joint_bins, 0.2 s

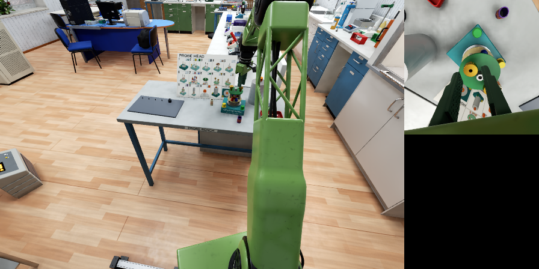R joints 18 40 84 0 57 125, 906 -270 178, 0 0 -100, -60 80 0, 33. Torso joints 633. Base. Camera 20 176 679, 71 -16 -69, -22 -97 0

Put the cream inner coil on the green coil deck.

124 127 122 128 134 130 82 128 128 128 128
